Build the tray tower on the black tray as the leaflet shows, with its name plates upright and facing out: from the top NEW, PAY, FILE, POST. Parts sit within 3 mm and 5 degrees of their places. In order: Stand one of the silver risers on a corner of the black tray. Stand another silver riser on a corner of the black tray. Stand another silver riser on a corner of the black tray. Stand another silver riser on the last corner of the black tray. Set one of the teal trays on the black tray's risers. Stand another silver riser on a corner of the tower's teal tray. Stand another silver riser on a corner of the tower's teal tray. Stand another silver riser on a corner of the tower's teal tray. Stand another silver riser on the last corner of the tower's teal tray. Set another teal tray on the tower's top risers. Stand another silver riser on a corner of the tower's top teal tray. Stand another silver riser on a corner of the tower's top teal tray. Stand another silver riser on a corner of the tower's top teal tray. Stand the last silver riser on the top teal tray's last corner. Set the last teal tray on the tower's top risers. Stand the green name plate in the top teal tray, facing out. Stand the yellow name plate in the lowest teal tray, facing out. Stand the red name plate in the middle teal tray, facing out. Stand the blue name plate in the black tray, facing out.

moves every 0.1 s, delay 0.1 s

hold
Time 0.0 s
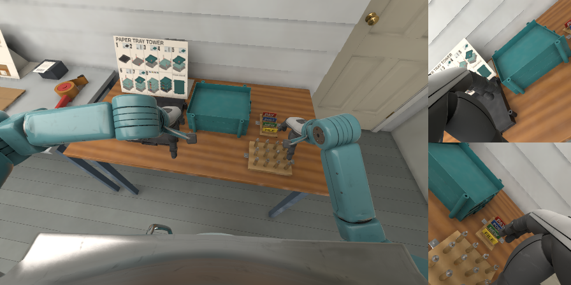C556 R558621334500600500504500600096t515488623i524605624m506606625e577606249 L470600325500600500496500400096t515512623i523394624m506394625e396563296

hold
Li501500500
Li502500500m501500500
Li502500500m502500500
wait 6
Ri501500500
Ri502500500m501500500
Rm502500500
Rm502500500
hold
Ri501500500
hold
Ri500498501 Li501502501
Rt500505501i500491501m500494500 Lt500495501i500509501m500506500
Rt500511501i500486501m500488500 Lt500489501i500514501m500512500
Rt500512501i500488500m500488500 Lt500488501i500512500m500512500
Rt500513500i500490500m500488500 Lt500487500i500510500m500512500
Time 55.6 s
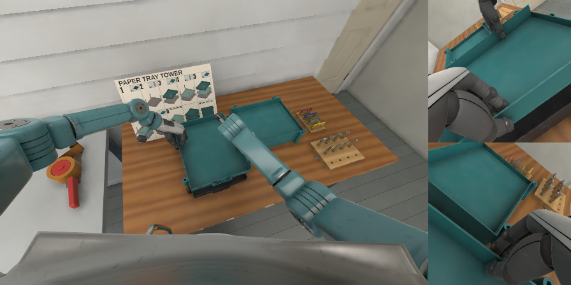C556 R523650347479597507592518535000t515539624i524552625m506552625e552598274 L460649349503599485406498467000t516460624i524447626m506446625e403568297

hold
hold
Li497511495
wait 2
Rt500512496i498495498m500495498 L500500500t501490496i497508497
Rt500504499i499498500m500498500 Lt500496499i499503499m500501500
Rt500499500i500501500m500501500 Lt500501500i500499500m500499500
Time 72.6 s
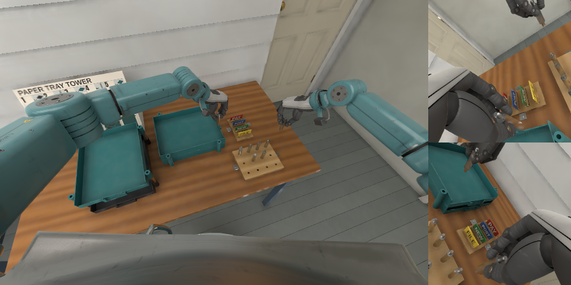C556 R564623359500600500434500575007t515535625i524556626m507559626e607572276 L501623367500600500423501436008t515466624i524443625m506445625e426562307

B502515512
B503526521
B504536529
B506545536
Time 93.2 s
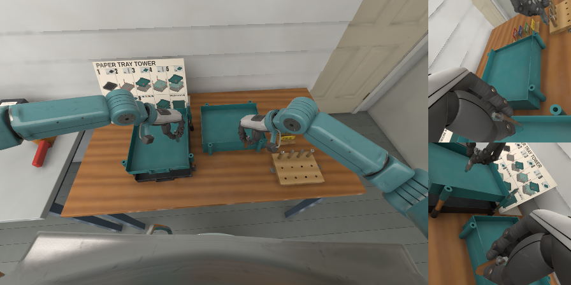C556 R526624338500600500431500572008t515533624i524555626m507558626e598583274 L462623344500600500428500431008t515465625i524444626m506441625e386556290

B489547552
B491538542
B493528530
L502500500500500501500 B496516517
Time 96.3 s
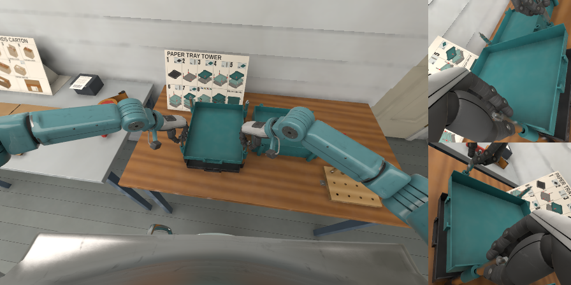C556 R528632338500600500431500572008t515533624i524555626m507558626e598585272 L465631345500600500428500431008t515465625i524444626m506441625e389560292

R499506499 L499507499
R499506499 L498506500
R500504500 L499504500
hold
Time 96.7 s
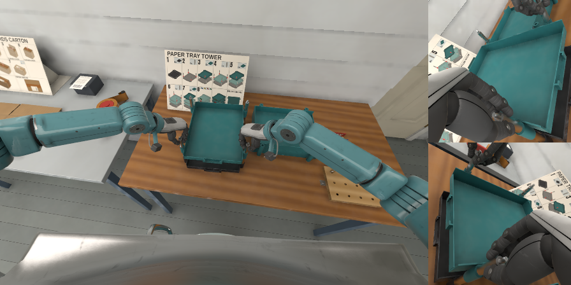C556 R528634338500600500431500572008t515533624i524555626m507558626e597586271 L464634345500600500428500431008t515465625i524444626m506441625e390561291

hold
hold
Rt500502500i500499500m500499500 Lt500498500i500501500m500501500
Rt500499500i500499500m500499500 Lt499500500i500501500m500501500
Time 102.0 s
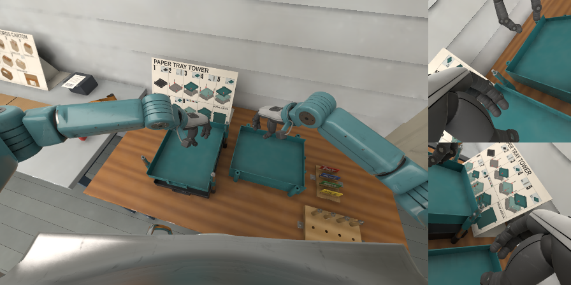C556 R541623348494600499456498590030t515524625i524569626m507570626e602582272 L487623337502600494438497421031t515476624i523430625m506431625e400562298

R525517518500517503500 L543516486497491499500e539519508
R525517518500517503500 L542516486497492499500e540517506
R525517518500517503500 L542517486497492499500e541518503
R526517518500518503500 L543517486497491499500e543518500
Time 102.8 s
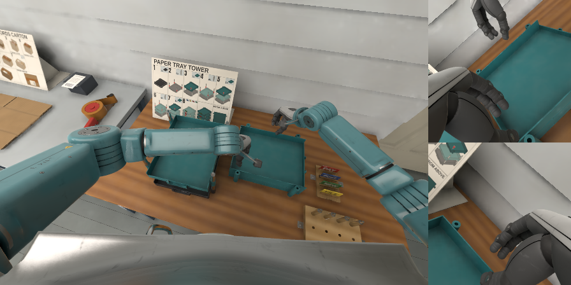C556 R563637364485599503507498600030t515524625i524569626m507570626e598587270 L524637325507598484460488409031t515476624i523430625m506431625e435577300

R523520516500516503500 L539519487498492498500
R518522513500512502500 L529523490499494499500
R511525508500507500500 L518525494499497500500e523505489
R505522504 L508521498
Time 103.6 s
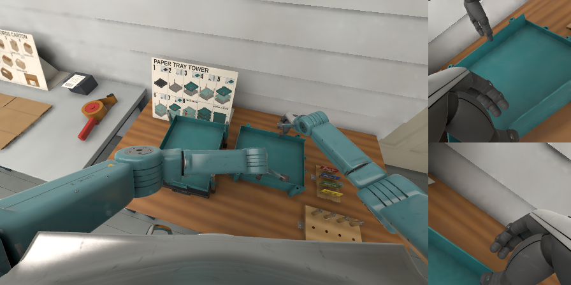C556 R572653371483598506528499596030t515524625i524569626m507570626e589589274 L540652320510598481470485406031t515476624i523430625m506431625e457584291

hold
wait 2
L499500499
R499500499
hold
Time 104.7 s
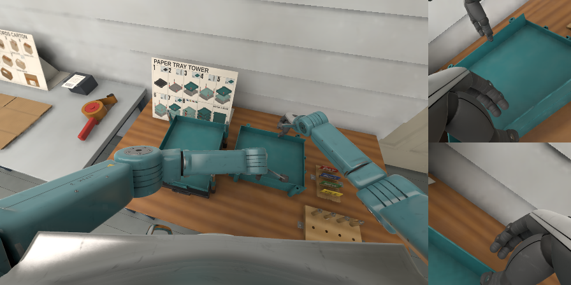C556 R572653371483598507528499596030t515524625i524569626m507570626e589590274 L540652319511598481470485406030t515476624i523430625m506431625e457584291

R500518500500501501500t500506500i500493500m500493500 L500518500t500496500i500505500m500505500
R500517500t500505500i500493500m499493500 L500517500501499499500t500496500i500505500m500505500
R501513500t500505500i500494500m500493500 L500514500i500505500m500505500
R500509500t500505499i500493499m500493499 L500509500500500500500t500497500i500506500m500505500
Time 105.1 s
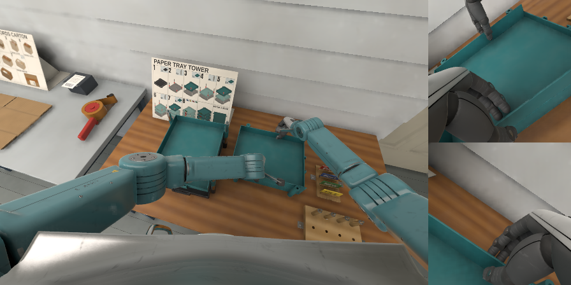C556 R572661370482598506529499596010t515533625i524559626m506559626e585591276 L540660319511598482470486406017t515470624i523438626m506439625e459587288

R500506500t500506499i500493499m500493499 L500505501t500496500i500506500m500505500
R500504500t500505500i500494500m500494500 L500504500i500506500m500505500
R500502500i500497500m500496500 Lt500496500i500506500m500505500
Rt500501499m500499499 Lt500496500i500506500m500505500
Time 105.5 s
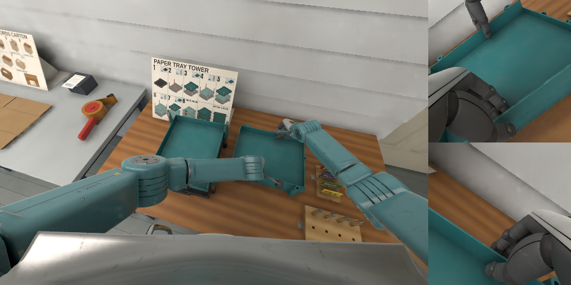C556 R572662371482598507529499596001t515538625i524553626m507553626e584591276 L540662319511598482470486406007t516466624i524445626m506444626e460587287

Rt501507497i498496498m499497497 Lt499496500i500502499m500505499
Rt502513495i498494497m499494496 Lt499496500i500501499m500500499
Rt502515495i498493497m499493497 Lt500496500i500500499
Lt501495498i499506498m500504498
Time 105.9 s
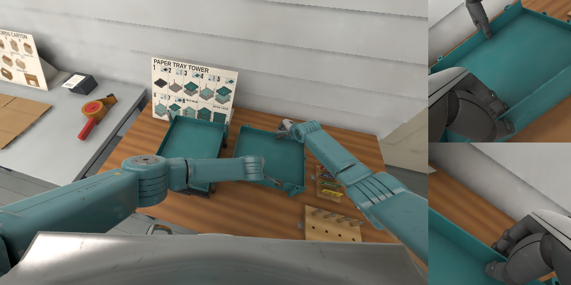C556 R572663370482598507529499596000t515539624i524552625m506552625e584591276 L540662320511598482470486406001t515463625i524448626m506446625e460587287

Lt501489496i498509497m500507498
Lt502485494i497511496m499509497
Lm499507497
Li498510496
hold
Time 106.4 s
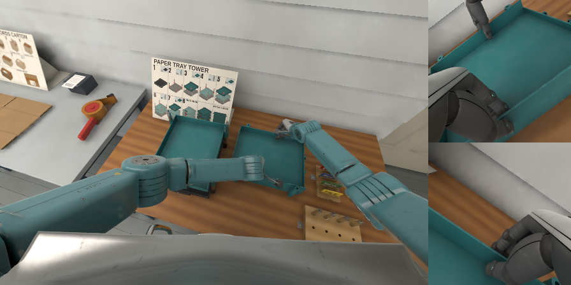C556 R572663370482598507529499596000t515539624i524552625m506552625e584591276 L540662320511598482470486406000t515462624i524449626m506449625e460587287

hold
R500492500 L500492499
R500483500 L500482499
R500471501 L501472500e491491512
R500465501 L500466500e491488514
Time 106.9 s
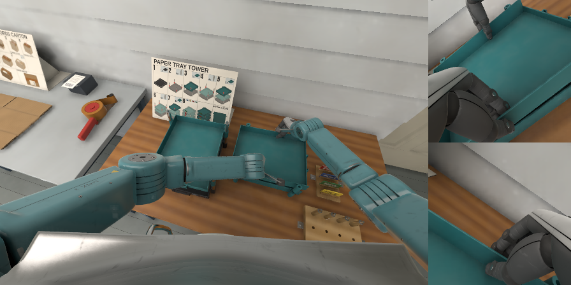C556 R572658370482598506529499596000t515539624i524552625m506552625e586591275 L540657319511598482470486406000t516462624i525449626m506449625e458586288

R500462501 L500464500e491488513
R500461501 L500463500e493489512
R500460501e515489500 L500463500e494488511
R500460501e514488502 L500463500e496487511
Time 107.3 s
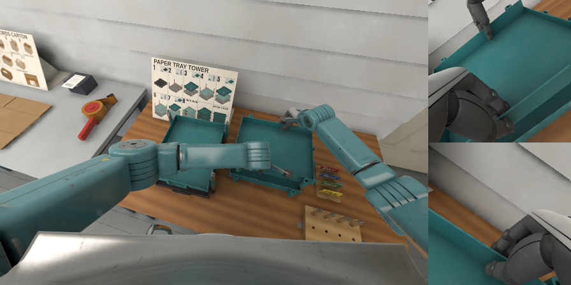C556 R572643370482598507529499596000t515539624i524552625m506552625e592589273 L540641320511598482470486406000t516462624i525450626m506449625e455582294

R500461501t501514494 L500463499e497487510
R500462501 L500463499e498486511
R499461502 L499463500e497478515
R495464502 L494466502500501500500e493476516
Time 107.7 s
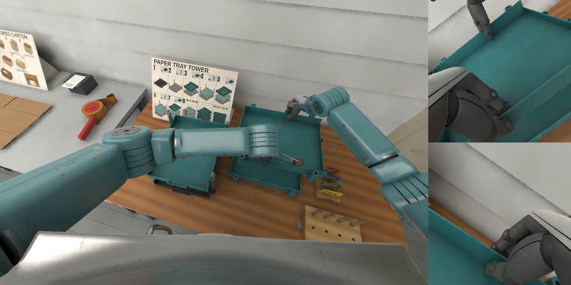C556 R572627370482598506529499596000t515538624i524552625m506552625e597584274 L540625319511598482470486406000t516462624i525449626m506449625e453576299

R489471502500504500500 L481475507500505500500e479483514
R482482502500509500500 L467484512499509500500e463490511
R476491502500512500500 L458492516499512500500e454493508
R474496502500513500500 L455497518500513500500e452493504
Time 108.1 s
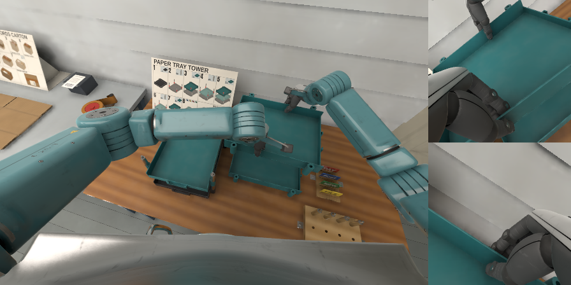C556 R566617371483598508537499593000t515538624i524552625m506552625e596582277 L530616323510598481462486409000t516462624i525449626m506449625e444569305

R475498501500513500500 L455500518500513500500e454497499
R475499500500513500500 L456500519499513500500e457497496
R474499499500513500500 L456500519499513500500e460494495
R474499499500513500500 L457499520500513500500e463490495
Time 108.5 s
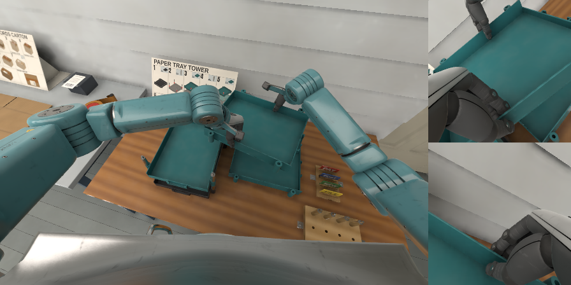C556 R556617371484598511555499584000t515538624i524551625m506552625e586585281 L510616331506598479445486418000t516462624i525449626m506449625e424567305

R473499498500513499500 L457499520500513500500
R473499498500513499500 L458500520500513501500
R472499497500512500500 L458500521500513501500
R472499497500512500500 L459499522500513500500
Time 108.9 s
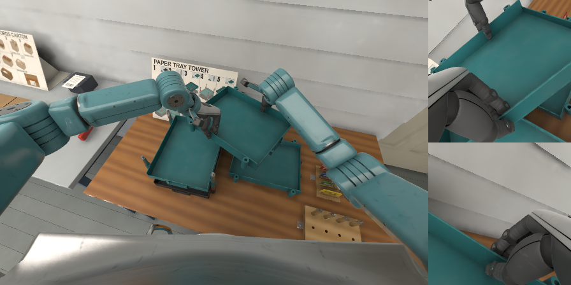C556 R544617371487598514570499571000t515538624i524551625m506552625e574586286 L492616340501598479430486430000t516462624i525449626m506449625e410563303

R471500497500513500500 L460499522500513500500
R470499496500513500500 L460500521500513500500
R469499496500513500500 L461500522500513500500
R469499496500512500500 L462500521500513501500
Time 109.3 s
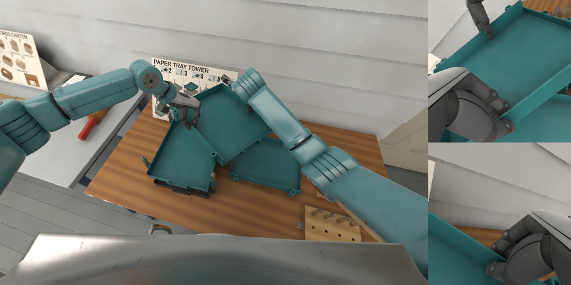C556 R531617369490598516582499557000t515538624i524552625m506552625e560586289 L474616350498598479418486445000t516462624i525450626m506449625e402560300

R473500496500511500500e474489508 L468499519500512501500
R478499497500509500500e482487509 L474499515500510501500
R484499498500506500500e487489507 L482499511501507500500
R489499498500504500500e491492505 L488499508501504500500
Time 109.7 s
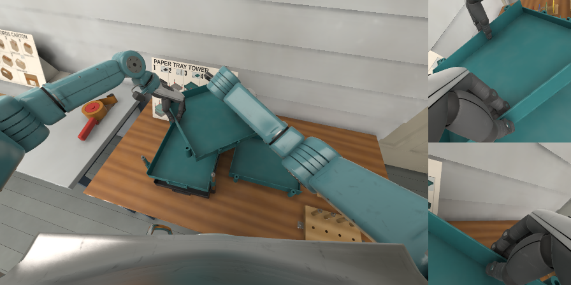C556 R521617368493598518590499543000t515538624i524552625m506552625e549581292 L461616357494598479410486458000t516463624i525450626m506449625e402559301

L494499504500502501500
L498499501500501501500
R500499500
hold
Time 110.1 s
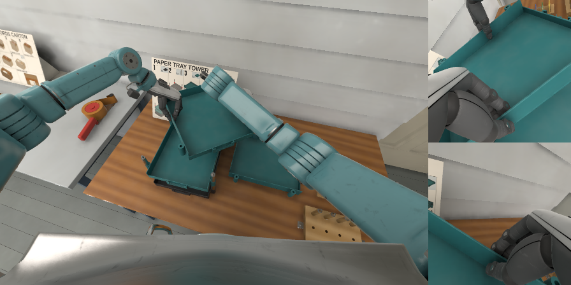C556 R519617368493598518591499541000t515538624i524552625m506552625e546579294 L459616359494598480409486461000t516463624i525450626m506449625e403559301

hold
hold
Lt502484494i496511496 B499502498
B498508492
B495517484
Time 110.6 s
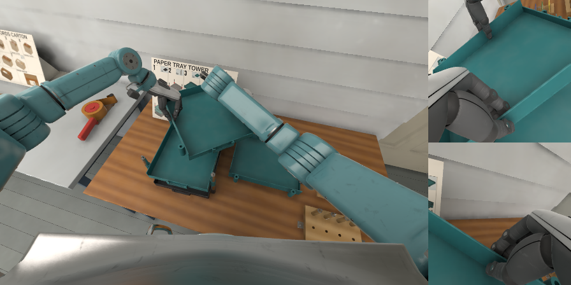C556 R518617368493598518591499541000t515538624i524552625m506552625e546579293 L459616359493598480409486461000t516463624i525450626m506449625e403559301

B493527476
B491535469
B489542462
B488549456
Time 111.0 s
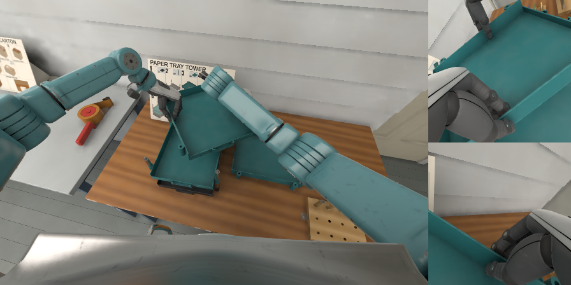C556 R518617368493598518591499541000t515538624i524552625m506552625e546579294 L459616359493598480409486461000t516463624i526450626m506449625e403559301

B487555451
B486559446
B485562443
B485564441
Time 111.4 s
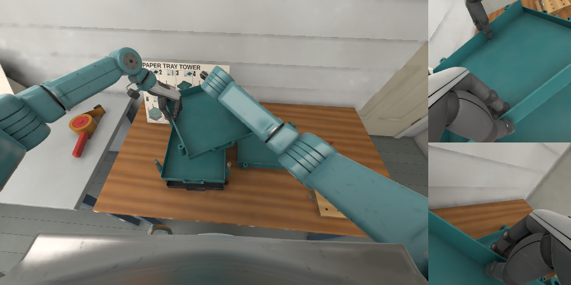C556 R518617368493598518591499541000t515538624i524552625m506552625e546579294 L459616359493598480409486461000t516463624i526450626m506449625e403559301

B485565441
B485565441
B485564443
B486561445
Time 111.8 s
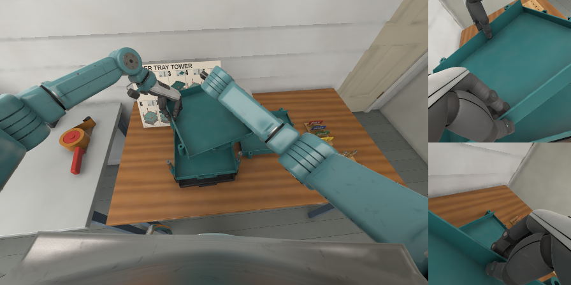C556 R518617368493598518591499541000t515538624i524552625m506552625e546579294 L459616359493598480409486461000t516463624i526450626m506449625e403559301

B487556449
B488550453
B489544459
B490538466
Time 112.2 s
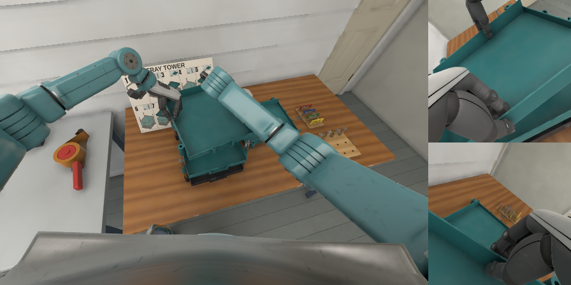C556 R519617368493598518591499541000t515538624i524552625m506552625e547579294 L459616359493598480409486461000t516463624i526450626m506449625e403559301

B492530473
B494521481
B497512489
hold
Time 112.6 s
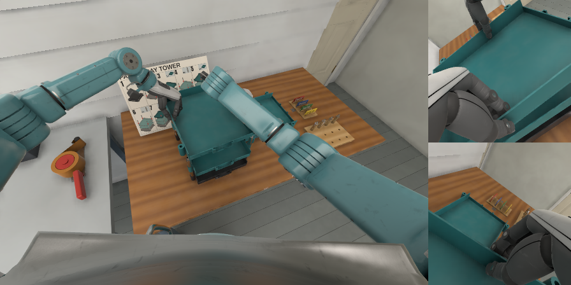C556 R519617368493598518591499541000t515538624i524552625m506552625e547579294 L459616359494598480409486461000t516463624i526450626m506449625e404559301

hold
hold
hold
Rt500514495m500495497
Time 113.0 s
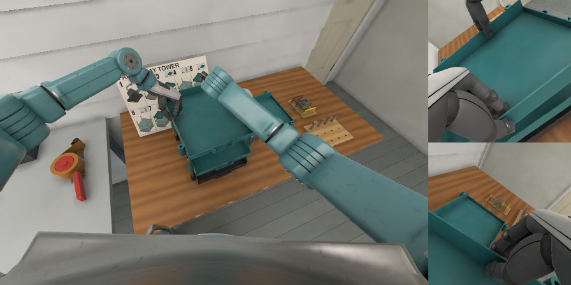C556 R518617368493598518591499541000t515538624i524552625m506552625e546579293 L459616359493598480409486461000t516463624i526450626m506449625e403559301

hold
hold
R505502499502501500500 L504503501502501500500
R508506499503501500500e512505498 L508506502503501500500
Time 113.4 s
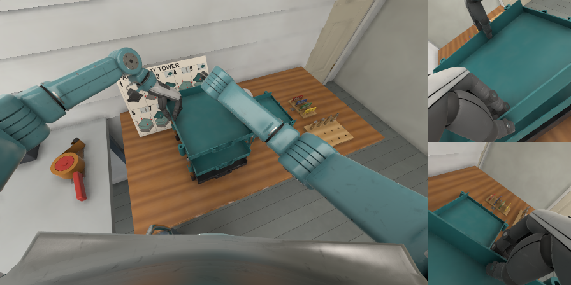C556 R518617368493598518591499541000t515538624i524552625m507552625e546579294 L459616359493598480409486461000t516463624i526450626m506449625e403559301

R510510499503501500500e514504499 L509510501503502501500
R508511499502501500500e510504498 L508511501
R505510499e505504497 L504510501501501500500
R501507500e501502498 L501508500
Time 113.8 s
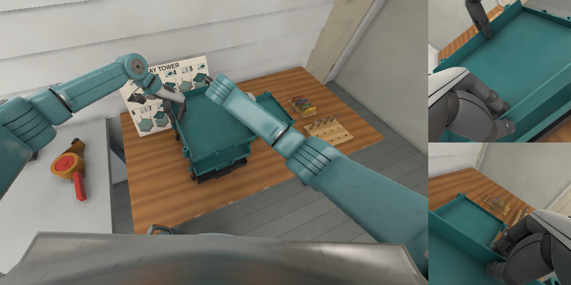C556 R522620367494597522592497539000t514538624i524552625m507552625e550581293 L462620360492598484408487462000t516463624i526450626m506449625e405561301

R500503500
hold
hold
hold
hold
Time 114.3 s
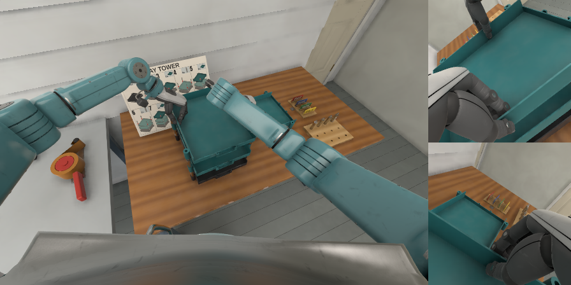C556 R522623368494597522592497539000t515538624i524552625m507552625e551582292 L463622360493598484408487462000t516463624i526450626m506450625e406562301

R500500500501500500500 L500500500501500500500
R500502500 L500502500
R500503500 L500503500
R500503500 L500503500
R500503500 L500504500
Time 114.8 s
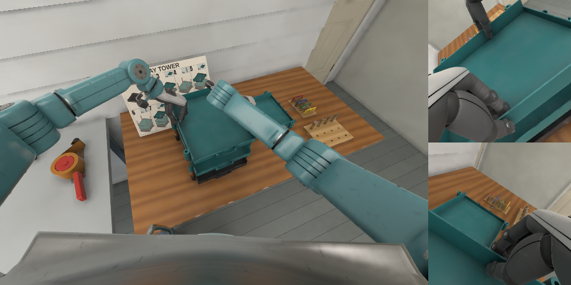C556 R522623368494597523592497539000t514538624i524552625m507552625e551582292 L463623360493599485408488462000t516463624i526450626m506450625e406562301

R500504500 L500504499
R500504500 L500504499
R500504500e502499501 L500504500t503483494i495510496
R500504500e503498502 L500505500
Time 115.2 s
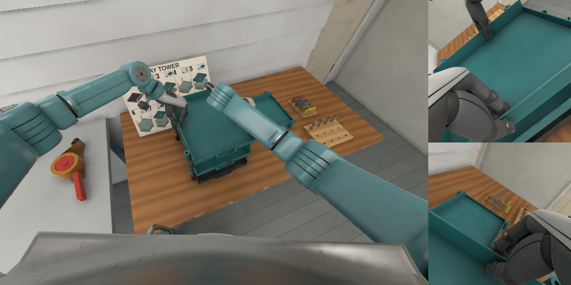C556 R522625368494597523592497539000t514538624i524552625m507552625e550582292 L463625360493599485408488462000t516463624i526450626m506450625e406563301

R500504500e503497502 L500505500
R500503500e503498501 L500503500
Re502499501
hold
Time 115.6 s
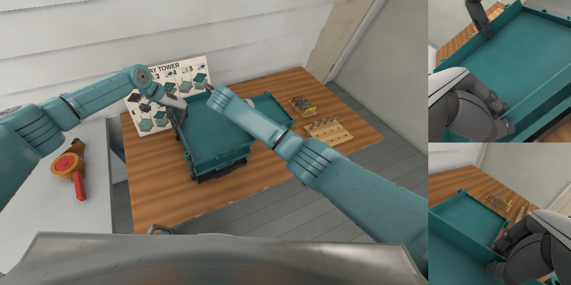C556 R522627368494597523592496539000t514539624i524552625m507552625e551582292 L463627360493599485408488462000t516463624i524450626m506450625e407564301

hold
R500501500t501511496i499495498m499496498 L500501500t502487495i498507497m500504497
Rt500504499i500498499m500499499 Lt501496499i499502499m500501499
Rt500499500i500501500m500501500 Lt500501500i500499500m500499500
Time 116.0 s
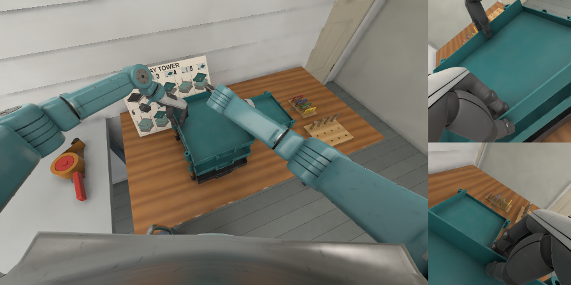C556 R522627368494597523592497539000t515539624i524552625m506552625e551581293 L463627360493599485408488462000t516463624i524450626m506449624e407564301

Rt500499500i500501500m500501500 Lt500501500i500499500m500499500
Rt500498500i500502500m500502500 Lt500502500i500498500m500498500
Rt500498500i500502500m500502500 Lt500502500i500498500m500497500
Rt500494500i500507500m500507500 Lt500505500i500493500m500493500
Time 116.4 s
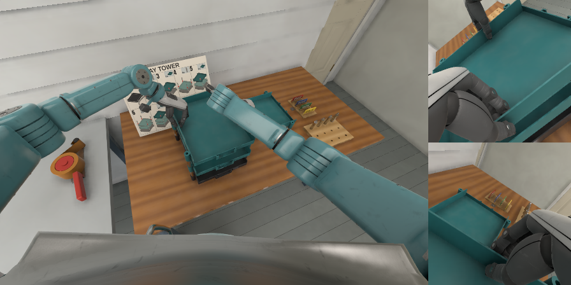C556 R522627368494597523592497539003t515536624i524554625m506554625e551581293 L463627360493599485408487462003t515466625i524448626m506447624e407564301

Rt500489500i500513500m500513500 Lt500510500i500487500m500488501
Rt500489500i500513500m500513500 Lt500511500i500486500m500486501
R500500500t501494500 Lt500506500i500489500
Lt500501500
